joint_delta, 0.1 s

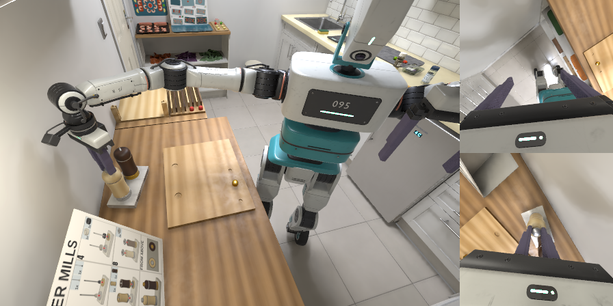R joints 111 73 -107 47 -88 97 -11, 411 -684 178, 0 0 -100, -28 -96 0, 24. L joints 145 34 -106 102 137 -98 65, 345 140 381, 0 0 -100, 0 -100 0, 128. Torso joints 392. Base. Camera 761 -215 719, -69 -13 -71, -22 97 4

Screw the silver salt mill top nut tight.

R501500501499500501498517 B500500500
